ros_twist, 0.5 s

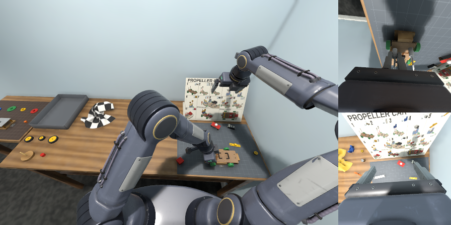R 568 -256 331, 40 0 -91, 0 -100 0, 110. L 326 -222 71, 1 -48 -88, 100 0 1, 13. Base. Camera 51 2 728, 66 3 -75, 5 -100 0

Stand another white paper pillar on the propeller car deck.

right_twist: {linear: {x: 0.000, y: 0.000, z: 0.000}, angular: {x: 0.00, y: 0.00, z: 0.00}}
right_gripper: {position: 0.110}
left_twist: {linear: {x: 0.001, y: 0.000, z: -0.009}, angular: {x: 0.00, y: 0.00, z: 0.00}}
left_gripper: {position: 0.050}
cmd_vel: {linear: {x: 0.000, y: 0.000}, angular: {z: 0.000}}
